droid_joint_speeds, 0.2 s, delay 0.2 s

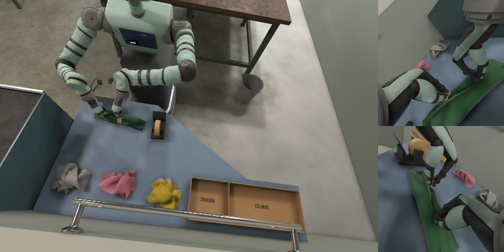R joints 55 42 -24 110 89 -100 59, 542 -106 32, -20 18 -96, 86 50 -9, 0, tips 11 39 103, 18 42 105, 3 42 104. L joints 111 40 -89 106 79 -82 118, 558 -25 69, 2 -6 -100, -99 14 -3, 0, tips 11 -35 105, 18 -42 105, 4 -41 106. Torso joints 119. Base. Camera 961 297 875, -44 5 -90, -12 99 11

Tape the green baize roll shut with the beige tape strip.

[0.00, 0.00, 0.00, 0.00, 0.00, 0.00, 0.00, 1.00, 0.000, 0.000, 0.000, 0.000, 0.000, 0.000, 0.000, 0.000, 0.000, -0.04, -0.02, -0.04, 0.09, -0.08, -0.04, 0.13, 1.00, 0.000, 0.000, 0.000, 0.000, 0.000, 0.000, 0.000, 0.000, 0.000, 0.000, 0.000, 0.000, 0.00]
